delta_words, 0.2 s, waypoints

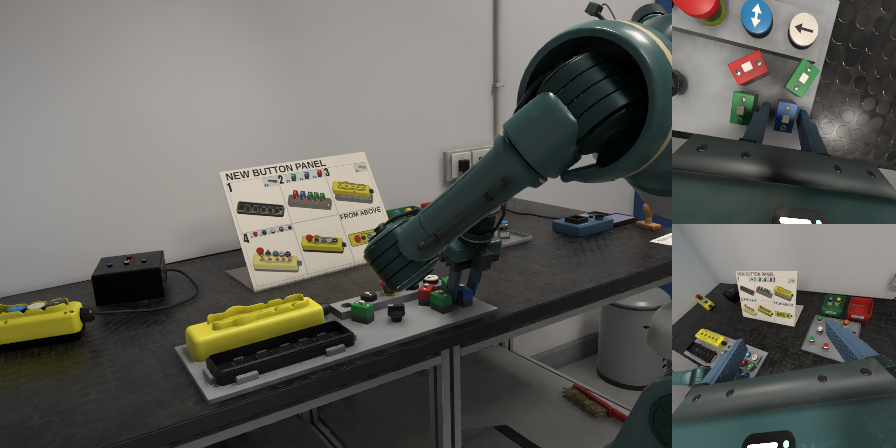R 454 24 1269, -78 44 44, 50 1 87, 110. L 223 421 1077, -14 95 27, 88 0 47, 37. Base. Camera 459, -2 24 97, 100 7 0

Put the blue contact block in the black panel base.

R right 0 L right 0 close 23 B500500500
